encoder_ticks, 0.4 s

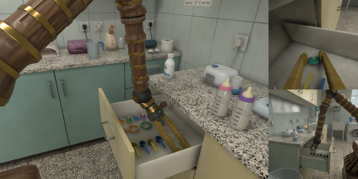R joints -29 51 117 100 -50 164, 777 148 35, 37 -66 -65, -87 -50 1, 46. Camera 339 -324 647, 34 83 -45, 93 -38 1
1715,2632,3382,3183,1477,3918,46

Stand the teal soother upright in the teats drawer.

1715,2638,3382,3173,1481,3929,38
